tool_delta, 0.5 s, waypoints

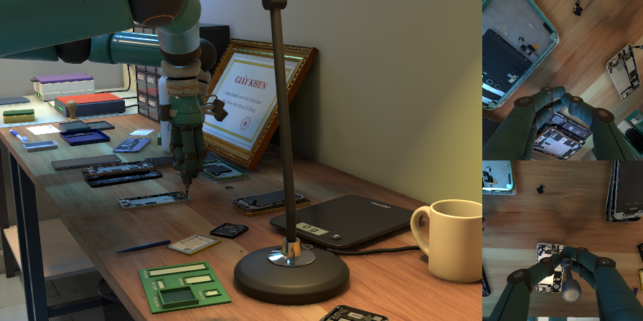R -112 329 1228, 1 100 0, 51 -1 -86, 3, tips 0 -9 145, 12 9 146, -12 13 145. L -137 354 1381, -20 95 -23, -34 -29 -90, 0, tips 0 6 145, 12 -4 146, -12 -3 146. Base. Camera 391, -1 25 97, 100 2 0

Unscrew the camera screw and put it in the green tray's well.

R500500502500500500497t500515493i500494498m500482492 L500499499499500500500t500498498i500502499m500501499 B500500500
